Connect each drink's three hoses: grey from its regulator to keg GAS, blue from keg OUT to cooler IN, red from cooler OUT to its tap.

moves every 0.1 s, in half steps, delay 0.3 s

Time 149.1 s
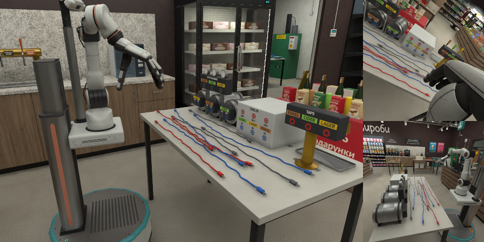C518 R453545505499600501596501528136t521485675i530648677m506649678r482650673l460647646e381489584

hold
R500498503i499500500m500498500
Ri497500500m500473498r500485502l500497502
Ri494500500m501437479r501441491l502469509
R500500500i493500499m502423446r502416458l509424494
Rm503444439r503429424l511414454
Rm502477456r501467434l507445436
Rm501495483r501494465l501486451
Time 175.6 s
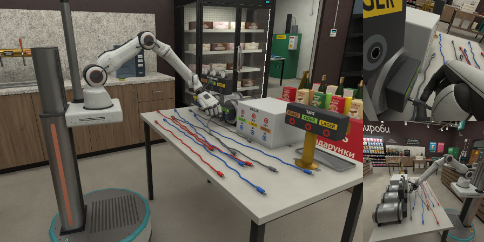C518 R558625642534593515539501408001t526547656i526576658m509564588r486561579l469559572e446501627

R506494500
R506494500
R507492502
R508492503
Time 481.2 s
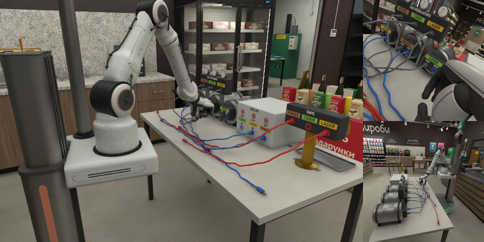C518 R521614598496595530573482566001t524551655i525584657m509561605r486557594l469555585e470477499

R433536555510522523500
R443550544508520522500
R467552526506512516500
R490546506505506509500
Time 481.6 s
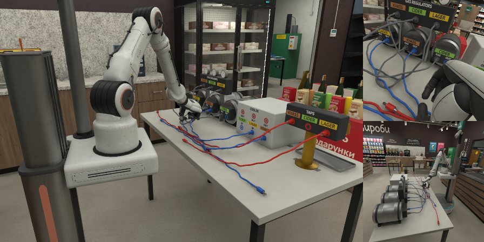C518 R503622614483590540587495549001t524551655i525584657m509561605r486557594l469555585e464484511

R502524496
R502508496
hold
hold
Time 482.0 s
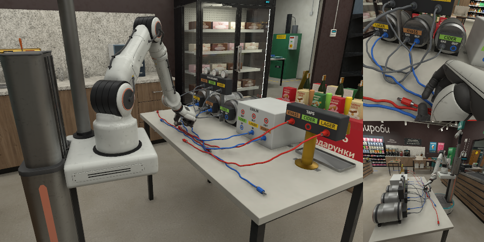C518 R498631617479587544590501543001t524551655i525584657m509561605r486557594l469555585e464491517

hold
hold
R500496497
R502496496
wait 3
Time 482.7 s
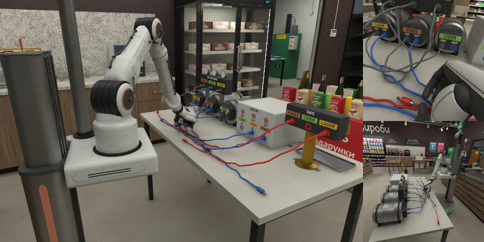C518 R499631617479587544590500543001t524551655i525584657m509561605r486557594l469555585e464491517

R492506518498502504500t500502499i500497499
R484514540495502507500t501507497i501493497m500500497r500500497l501501497
R480524554497502508500t501503499i501497499m500501500r499500500l501501499
R482526550497502508500t501507497i501493496m500500497r500500497l501501497
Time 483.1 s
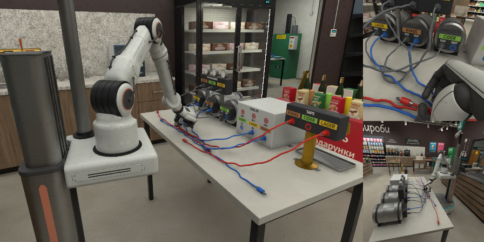C518 R498632619478587543590502543000t524551655i525584657m509561605r486557594l469555585e464492518

R488526532t499497502i499502502m500500502r500500502l500500502
R492520509i499503502
R485512489t499495502
R470512478t500497501i499505503
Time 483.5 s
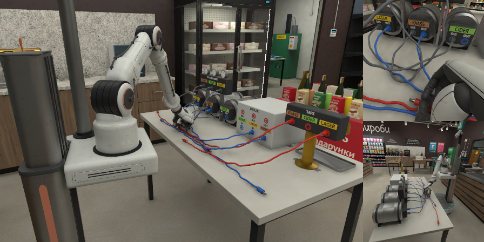C518 R494638629473587541590508542000t525557652i526577654m509561603r486557592l470556583e463499524

R460512471t500499500i499505504
R451514468
R451514468498500504500i498504505
R454516468
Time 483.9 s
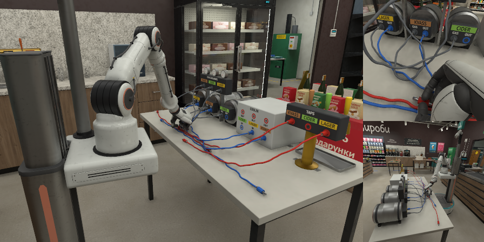C518 R490638627475587542591506542000t524552655i526580654m509561605r486557594l470556585e460498524

R461512473i498506505
R468512475497500503500
R494514490
R525512508i499502501
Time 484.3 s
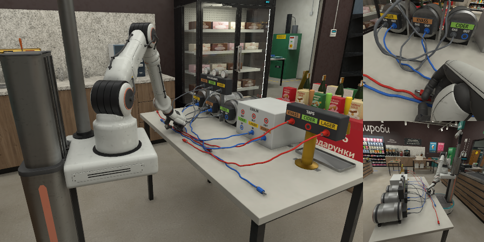C518 R481638622475587542591506541000t524552655i525583658m509561605r486557594l470556585e456495523

R543510519i499503501
R547512521
R543510519i498506503
R536508514t500498500i498509503
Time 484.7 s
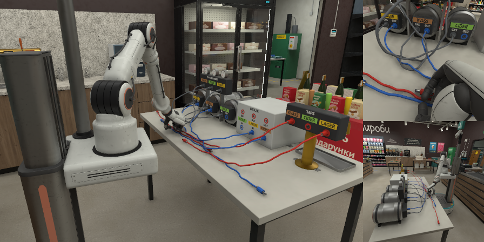C518 R484638624475587542591506542000t524552655i526579656m509561605r486557594l470556585e457496523

R524492503t500492500i496517504
R515478487502500499500t500490500i496522503
R517470462503500495500i496519502
R521472445505500490500i498507500
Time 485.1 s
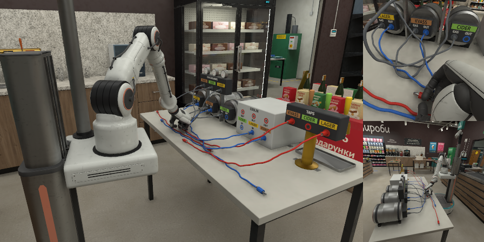C518 R491637627474587541591508542002t524549655i525584656m509561605r486557594l470556585e461498524

R520478446503500492500i500495499
R513486460503500495500i501491498
R509492479
hold
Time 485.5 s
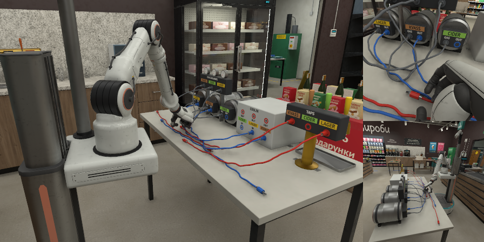C518 R496632618478588543591502542018t524541654i523600658m509561605r486557594l470556585e462491518

hold
R497498497i500499500
R498498501
R501506520499504498500
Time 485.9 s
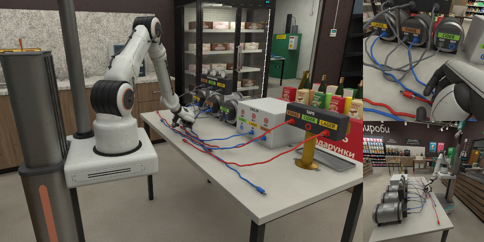C518 R497631616479587544591500542015t524541655i524593656m509561605r486557594l470556585e463490517

R502518543495506497500
R504530560493508495500
R504536560495508497500
R502534536496506498500
R499526511
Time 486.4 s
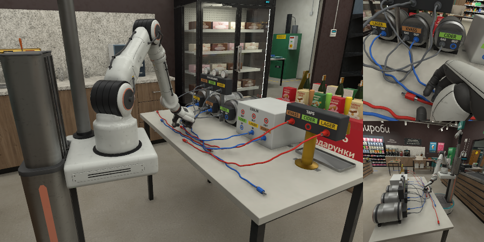C518 R497634623482589542592500539014t524541655i524593657m509561605r486557594l470556585e461497523

R500514497
hold
R499504496
Rt500502500i500498500
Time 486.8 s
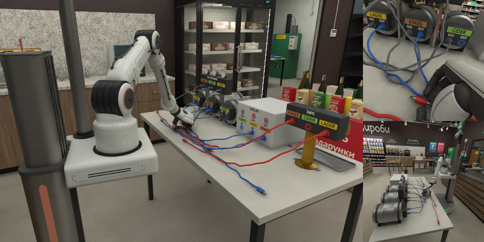C518 R498641630484590540593501536014t524541655i524592656m509561605r486557594l470556585e461503527

Rt500504500i501496500
hold
Rt500504500i501496501
Ri500496501
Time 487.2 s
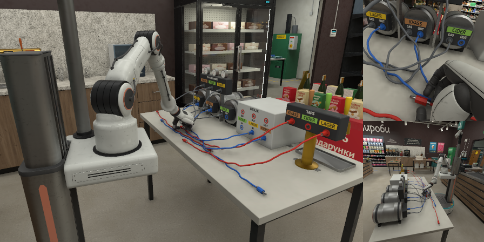C518 R498641630484590541593500536013t525542655i524592656m509561605r486557594l470556585e461503527

Ri500496501
Rt499503500i500495500
Rt499504500i500495500
Rt499500500i500495500
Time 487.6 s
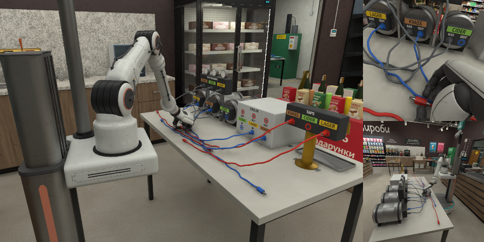C518 R498641629484590541593500536008t525545655i526587657m509561605r486557594l470556585e461503527

Rt500500499i500499499
Rt500508496i501492496m500500498r500500498l500500498
Rt502519491i504483490m500500496r500500496l501500496
Rt503529486i505474484m500500495r500500496
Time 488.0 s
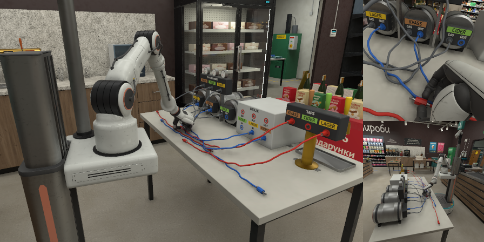C518 R498641630484590541593500536005t525545655i525583657m509561605r486557594l470556585e461503527

Rt503528486i505473482m500500495r500500496l501501496
Rm500500495r500500496l501501496
Rm500500496r500500496
Rm500500496r500501496l500501497
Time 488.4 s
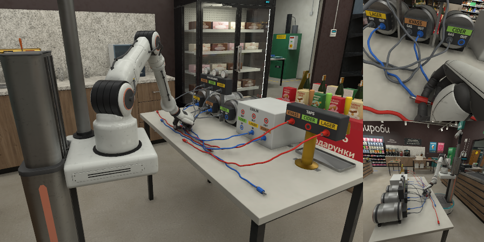C518 R498641629484590541593500536000t526551652i528582656m509561600r486557590l470556581e461503527

Ri505472482m500500496r500501496l500501497
Rt503526487m500500496r499501496l500501497
R500496497m500501496r499501496l500501497
R500476497500502500500
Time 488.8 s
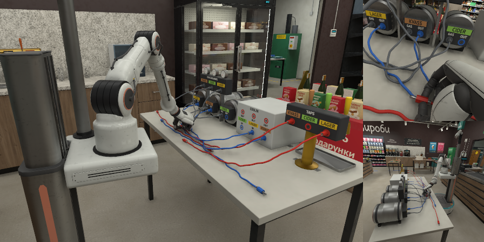C518 R498641629484590541593500536000t525551652i527582656m509561596r486557586l470557577e461503527

R502452493500506500500m500502498r500502498l500501498
R513426481500514497500
R527416467499520496500
R540420452497526497500i506471481m500501499r499502499
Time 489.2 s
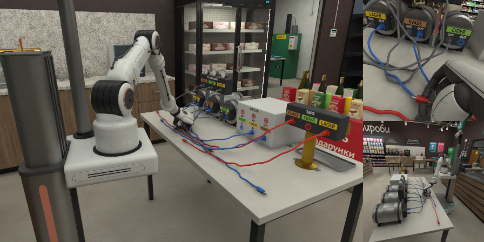C518 R498638629485590541594500534000t525552652i526582657m509562590r486558581l469559573e460500525

R550428444496528498500
R553432439496530495500
R554432437496530495500
R556432439496530495500
